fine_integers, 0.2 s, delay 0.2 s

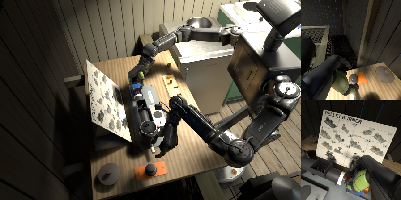R 621 -125 129, -4 43 -90, 99 11 1, 18, tips 15 24 124, 15 70 125, 7 43 74, -10 41 66, -21 40 59. L 579 276 155, 60 6 -79, 14 -99 3, 35, tips 15 -12 124, 15 -81 125, 6 -44 75, -10 -40 67, -21 -39 60. Base. Camera 651 668 970, -8 -63 -77, -99 14 0
62128,-12498,12861,-18576,-20730,-4306,1793,1494,2374,12442,1511,6995,12542,660,4339,7444,-973,4054,6565,-2095,3959,5940,57939,27621,15476,-29525,-2279,-10017,3507,1494,-1241,12443,1511,-8135,12495,627,-4361,7473,-993,-4017,6660,-2086,-3890,5952,0,0,0

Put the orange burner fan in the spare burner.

62117,-12512,12875,-18575,-20733,-4299,1822,1499,2328,12440,1507,6973,12539,655,4380,7427,-977,4061,6556,-2068,3961,5941,57433,30520,9897,-28977,-3866,-9557,3548,1499,-1207,12444,1514,-8157,12496,625,-4369,7456,-993,-4016,6560,-2052,-3893,5951,-6,-5,0
